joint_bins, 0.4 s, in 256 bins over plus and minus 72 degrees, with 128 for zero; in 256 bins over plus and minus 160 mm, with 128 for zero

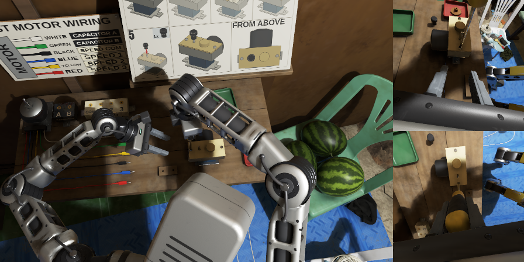R joints 126 -3 -112 65 -49 87 125, 453 53 1009, 1 -1 -100, -90 -43 0, 29. L joints 55 56 -50 108 -75 68 -42, 441 131 888, 9 -73 -68, -99 -13 0, 40. Torso joints 301. Base. Camera 77 -43 1860, 40 8 -91, 20 -98 0

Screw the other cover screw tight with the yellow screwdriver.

123 131 139 129 117 133 65 44 128 128 128 128 128 128 128 92 128 128 128 128
